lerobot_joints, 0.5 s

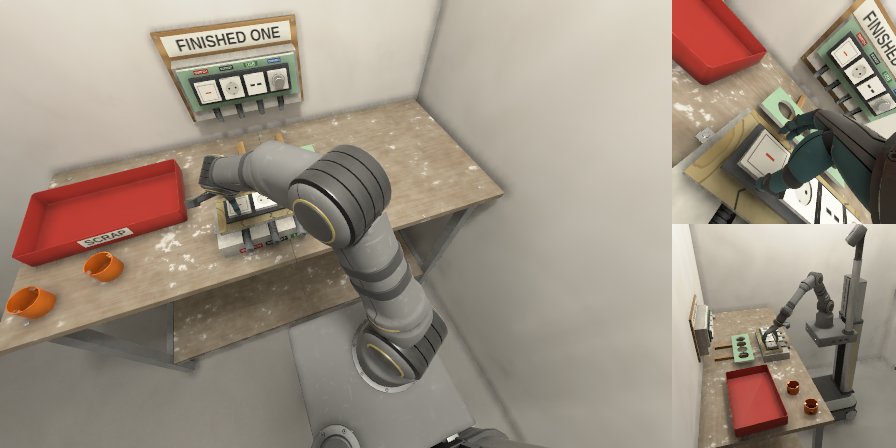R joints -28 24 4 98 -41 31 62, 523 231 101, 0 0 -100, 100 -1 0, 66, tips 13 0 104, 20 79 105, 5 79 105. Torso joints 530. Base. Camera 7 135 641, 54 -20 -82, -34 -94 0
{"j1.pos": -28.3, "j2.pos": 23.9, "j3.pos": 3.6, "j4.pos": 98.5, "j5.pos": -40.8, "j6.pos": 31.2, "j7.pos": 62.4, "grip.pos": 82, "thumb_x.pos": 12.7, "thumb_y.pos": 0.2, "thumb_z.pos": 104.3, "index_x.pos": 20.0, "index_y.pos": 78.7, "index_z.pos": 105.5, "middle_x.pos": 5.4, "middle_y.pos": 78.6, "middle_z.pos": 105.0, "t1.pos": 530.3, "forward.pos": 0.0, "left.pos": 0.0, "turn_left.pos": 0.0}

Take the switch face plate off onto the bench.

{"j1.pos": -29.7, "j2.pos": 25.3, "j3.pos": 2.0, "j4.pos": 100.1, "j5.pos": -43.2, "j6.pos": 28.7, "j7.pos": 65.7, "grip.pos": 81, "thumb_x.pos": 12.9, "thumb_y.pos": 0.5, "thumb_z.pos": 104.5, "index_x.pos": 20.1, "index_y.pos": 78.4, "index_z.pos": 105.4, "middle_x.pos": 5.4, "middle_y.pos": 79.0, "middle_z.pos": 105.1, "t1.pos": 530.3, "forward.pos": 0.0, "left.pos": 0.0, "turn_left.pos": 0.0}
